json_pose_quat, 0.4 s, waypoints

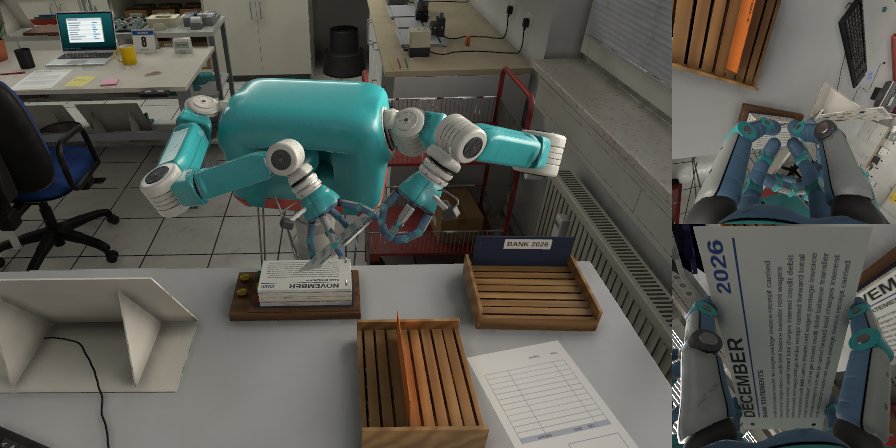R 404 172 951, 23 61 -76, -94 -6 -33, 126, tips 0 -82 117, 81 0 118, 0 81 118, -83 0 116. L 457 270 1021, 30 -50 -81, 92 -7 38, 16, tips 0 15 123, 14 0 123, 0 -15 123, -14 0 123. Base. Camera 1230 325 1583, -80 -17 -57, -19 98 -2
{"right": {"position": [0.404, 0.172, 0.951], "rotation": [0.328, -0.717, 0.604, 0.119], "gripper": 0.126, "thumb": [0.000, -0.082, 0.117], "index": [0.081, 0.000, 0.118], "middle": [0.000, 0.081, 0.118], "ring": [-0.083, 0.000, 0.116]}, "left": {"position": [0.457, 0.270, 1.021], "rotation": [0.304, 0.730, 0.611, -0.049], "gripper": 0.016, "thumb": [0.000, 0.015, 0.123], "index": [0.014, 0.000, 0.123], "middle": [0.000, -0.015, 0.123], "ring": [-0.014, 0.000, 0.123]}, "base": [0.000, 0.000, 0.000]}

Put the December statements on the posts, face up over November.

{"right": {"position": [0.389, 0.121, 0.936], "rotation": [0.168, -0.612, 0.771, 0.058], "thumb": [-0.001, -0.071, 0.122], "index": [0.067, -0.002, 0.124], "middle": [-0.001, 0.069, 0.123], "ring": [-0.068, -0.002, 0.123]}, "left": {"position": [0.484, 0.279, 1.021], "rotation": [0.318, 0.532, 0.785, -0.020], "gripper": 0.015, "index": [0.015, 0.000, 0.123], "ring": [-0.013, 0.000, 0.123]}}
